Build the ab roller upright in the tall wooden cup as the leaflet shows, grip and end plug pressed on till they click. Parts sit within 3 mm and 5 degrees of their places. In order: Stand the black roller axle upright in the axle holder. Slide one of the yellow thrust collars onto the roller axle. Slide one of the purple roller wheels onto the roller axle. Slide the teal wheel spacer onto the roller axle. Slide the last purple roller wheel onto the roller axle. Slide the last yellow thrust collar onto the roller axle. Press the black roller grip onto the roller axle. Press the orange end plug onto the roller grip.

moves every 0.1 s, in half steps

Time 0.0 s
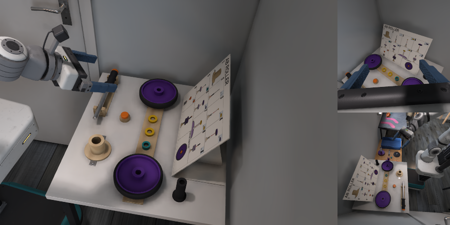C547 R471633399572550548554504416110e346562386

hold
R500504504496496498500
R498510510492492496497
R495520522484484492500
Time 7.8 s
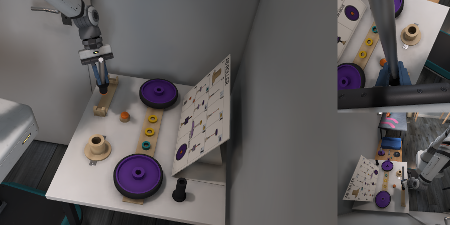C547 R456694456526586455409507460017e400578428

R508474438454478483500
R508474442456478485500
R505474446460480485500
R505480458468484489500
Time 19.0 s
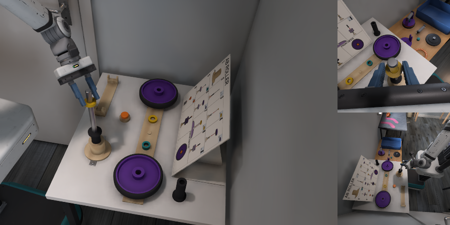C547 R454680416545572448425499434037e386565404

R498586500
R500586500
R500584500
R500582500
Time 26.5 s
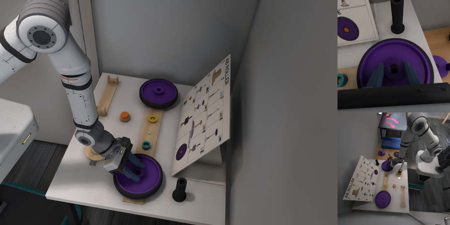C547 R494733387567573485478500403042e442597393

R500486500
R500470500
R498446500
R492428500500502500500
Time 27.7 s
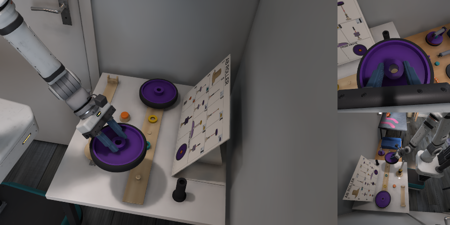C547 R480689385563573474461501408042e393565390

R450404495498518500500
R450404495500518500500
R450404499500520500500
R450406507500520500500
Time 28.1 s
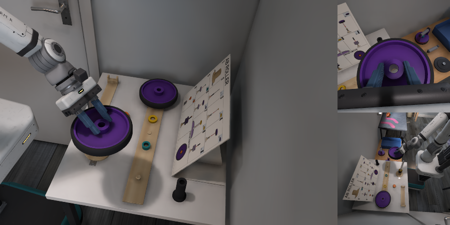C547 R469669385560572466450501414042e368560384

R451418529500522500500
R455430551500524500500
R464454575498522500500
R474474591498520500500
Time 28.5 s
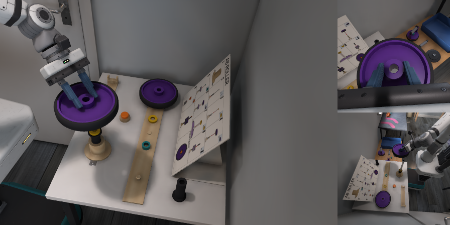C547 R459653392554573457436501423042e359561379

R481492600498520500500
R483502598500518500500
R488514574500512500500
R493520546500508500500
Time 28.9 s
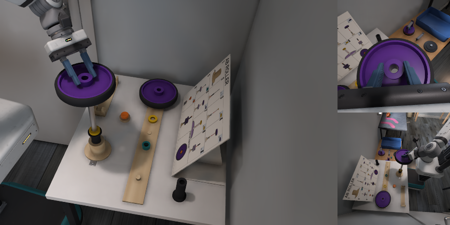C547 R454652414547573450427500432042e369561387

R497516520
hold
hold
R500498500
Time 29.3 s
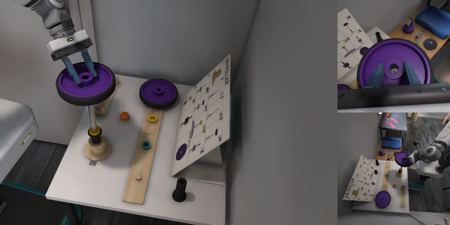C547 R453655416546573449425500434042e372561390

R502500502
R502504502
R500510500
R500516500
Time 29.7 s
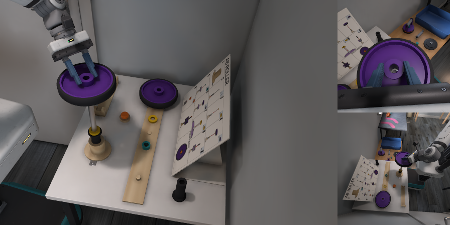C547 R454656416546573449425500434042e372561391

R500518500
R500520500
R498526500
R498546500
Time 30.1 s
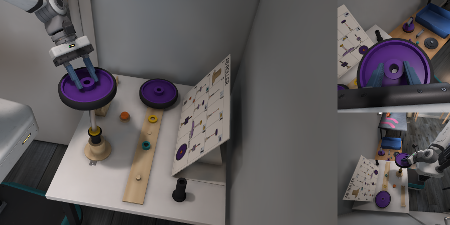C547 R454661416546573449425500434042e375561393

R500566500
R500578500
R500580500
R498582500
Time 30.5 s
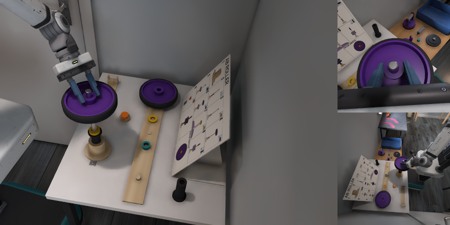C547 R454676416546572448425500434042e383564402

R498582502
R498582500
R500580500
R500570500
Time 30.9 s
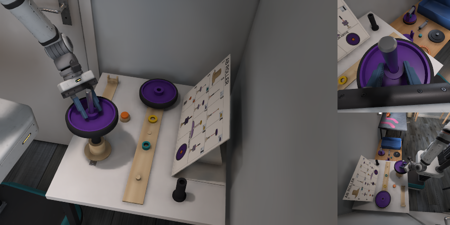C547 R454694416546572448425500434042e395570413

R498558500
R498540500
R498524500
hold
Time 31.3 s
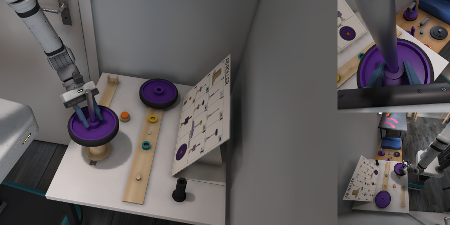C547 R454704416546572448425500434042e401575420

R500502500
R500502500
hold
R500502500502500502515
hold
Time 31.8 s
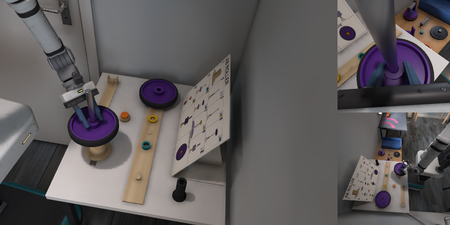C547 R453704416546572448425500434042e401575420

hold
hold
hold
hold
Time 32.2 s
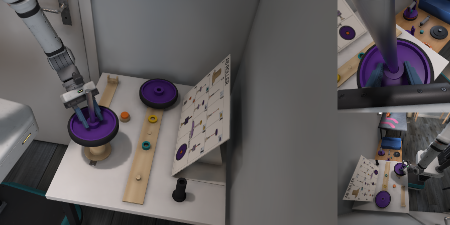C547 R453704416546573449425500434049e401575420

R500502500500500500500
R500500500
R498498502
R490486512
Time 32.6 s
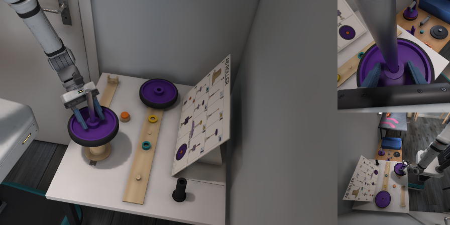C547 R453704416546573449425500434057e401575420

R477472527500500500505
R469456547
R472446561502504500504
R506448570504510502500
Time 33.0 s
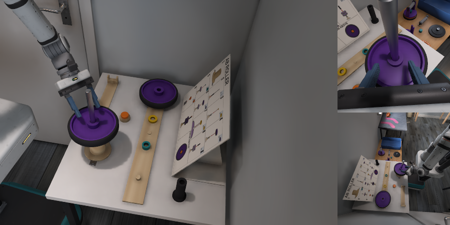C547 R448697423546573449425500434062e393572419

R544458571506514504496
R576472564506518504500
R589484554508520504497
R597502539510522504500
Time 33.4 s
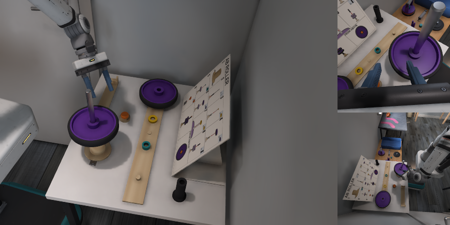C547 R458689438538576447418501443055e399575422

R599522521510524504500
R590546492510522504500
R575566470510522504500
R561576452508520504500
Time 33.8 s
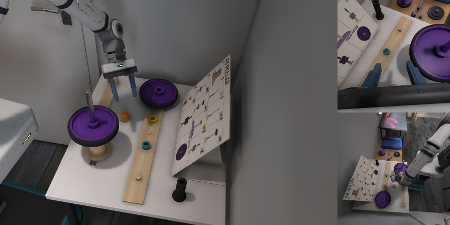C547 R480698439524582448409501459055e415585425

R553582445508518504500
R551584445508518502500
R549584445508518502500
R545586451508516502500
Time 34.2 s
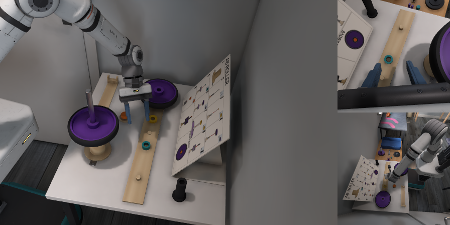C547 R491715427515585449404500472055e430596423

R539586457506514502500
R525574473504510502500
R512556486
R504530496
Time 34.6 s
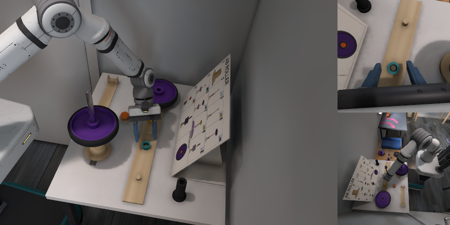C547 R497731421509587451402499480055e440607422

hold
hold
hold
hold
R502510500500500500493
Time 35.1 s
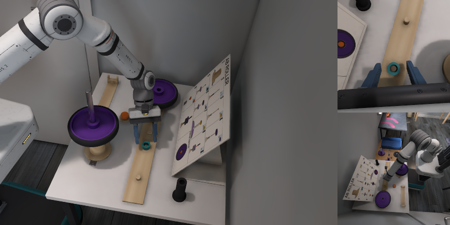C547 R497733421510587451402499479055e440608422

R502520502500502500490
R502524502
R500522500502500500490
R500522500
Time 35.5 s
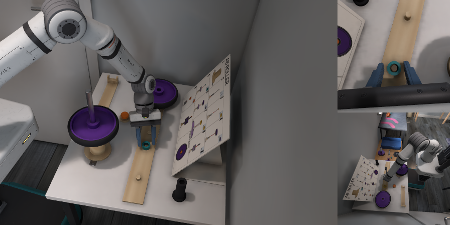C547 R498738421509587452402499480042e442611423

R500520500
hold
R500502500
R500500500500500500460
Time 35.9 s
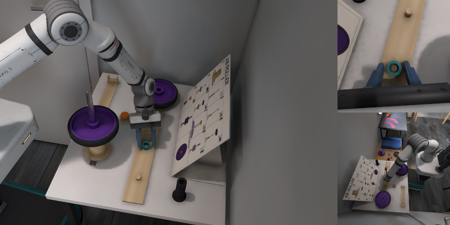C547 R498740421509587452402499480038e443613423

R500500500500500500460
R500500500500500500466
hold
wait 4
R500486500
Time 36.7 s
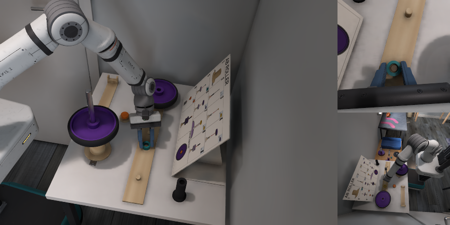C547 R498740421509587452402499480031e443613423

R500470500
R498448498
R496432498500498500500
R492414498498496500500
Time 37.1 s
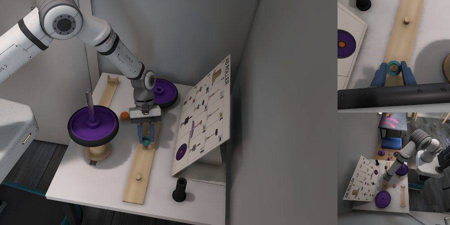C547 R497730421510587452402499479031e439606421

R490400500498492500500
R484394500500490500500
R482396498500488500500
R480398497500486500500
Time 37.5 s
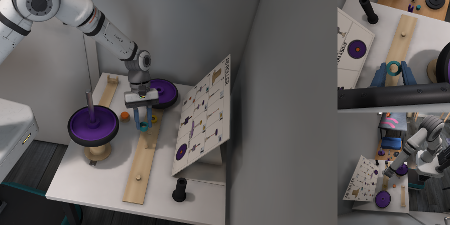C547 R495709421513587453404500473031e429591417

R480398497500486502500
R478396497500486502500
R478396497500486500500
R470400497500486500500
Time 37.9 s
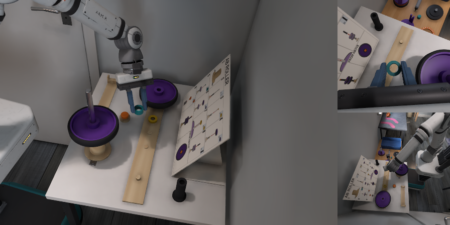C547 R491689420517587454407499463031e415578410

R460406497500486500500
R444416495498484500500
R430428492498484500500
R416442490500486500500
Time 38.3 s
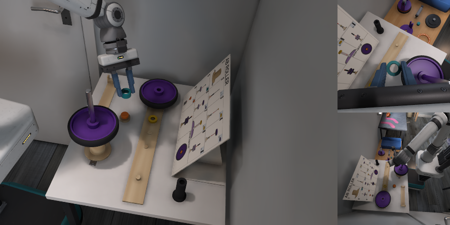C547 R479669419524587457412500452031e397568403

R408456490500486502500
R404466491500486502500
R408476492500486502500
R428492492500490500500
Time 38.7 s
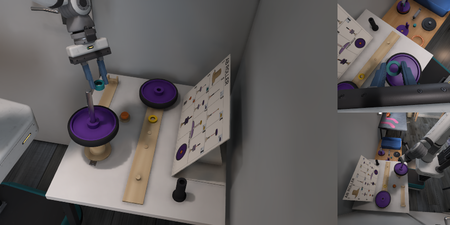C547 R459661417528587460418500443031e378562393

R454506495500494500500
R480510499
R494504500
hold
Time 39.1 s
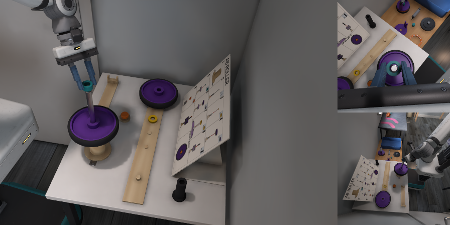C547 R453662416529587460420500440031e374561390

R500500500
hold
R500506500
R500512500
R500516502
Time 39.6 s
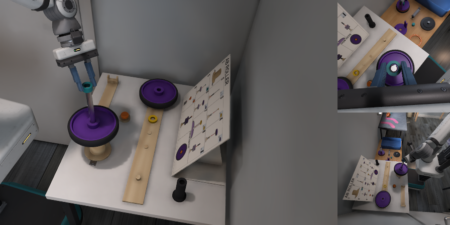C547 R453663416529587460420500441031e375561391

R500518502
R500522500
R500530500
R500548500
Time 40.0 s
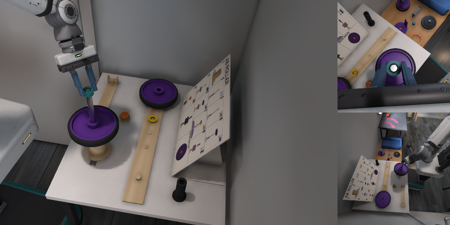C547 R453668417529587460420500441031e377562393

R500564500
R500574500
R500578500
R498578500
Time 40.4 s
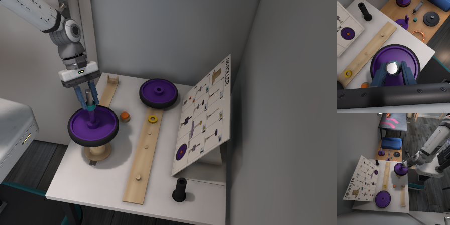C547 R453685417529587460419500441031e386564400

R498576500
R500566500
R500552500
R500534500
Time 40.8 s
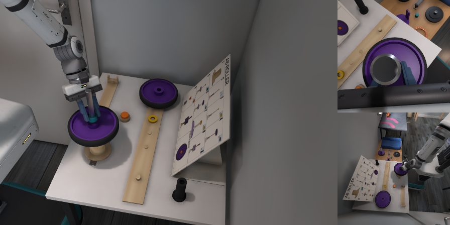C547 R453698417529587460419500441031e395568407

R498522500
hold
hold
hold
R500502500502500502516
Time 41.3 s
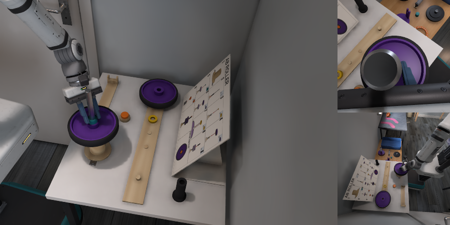C547 R453700417529587460419500441031e397569409

hold
hold
R500502500500500500500
hold
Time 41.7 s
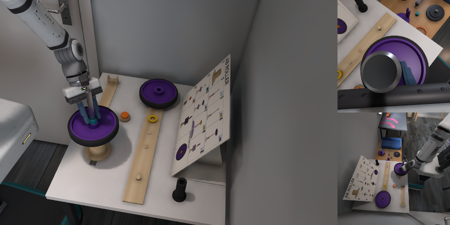C547 R453700417529587460419500441031e397569408

hold
hold
hold
R498498502
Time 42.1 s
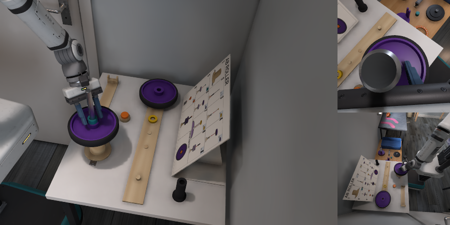C547 R453700417529587461419500441047e397569409

R490492514
R479484531500500500507
R467476553500498500500
R466472569500494500510
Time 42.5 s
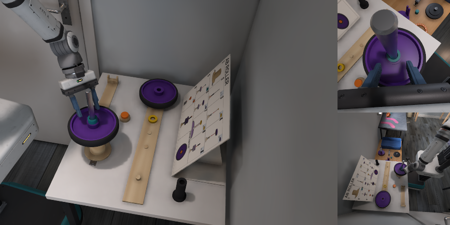C547 R448696425529587461420500440058e393568410

R500478580500486500500
R540492581500476500500
R570508580500470500500
R578516576500468500504
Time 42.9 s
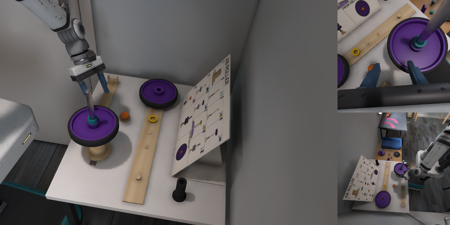C547 R454695440535587465430500429059e395571416

R580522574502466500500
R582526574502466500500
R580530572500466500500
R580532572500466500500
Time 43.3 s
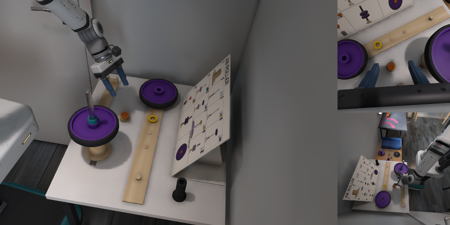C547 R473701457542587476452499412063e404579425

R578532572502466498500
R578532572502466498500
R578534574502466500500
R578536574502466500500
